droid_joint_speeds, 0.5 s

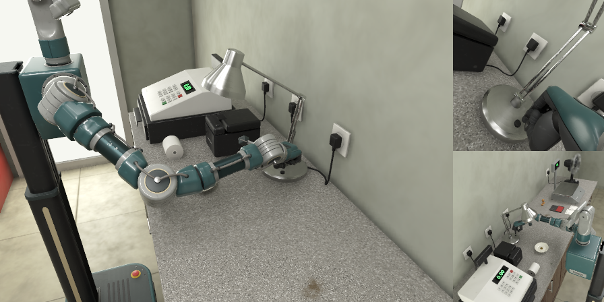R joints 46 42 -34 68 85 -50 -36, 700 -245 53, 23 24 -94, 78 53 33, 0, tips 21 44 80, 17 47 124, 6 43 74, -10 40 66, -23 39 60. Torso joints 752. Camera 220 -1109 679, 26 82 -50, 95 -31 -2

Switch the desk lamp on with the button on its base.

[-0.03, -0.03, 0.00, -0.01, -0.01, 0.03, -0.02, 1.00, 0.000, 0.000, 0.000, 0.000, 0.000, 0.000, 0.000, 0.000, 0.000, 0.000, 0.000, 0.000, 0.000, 0.000, 0.000, 0.000]
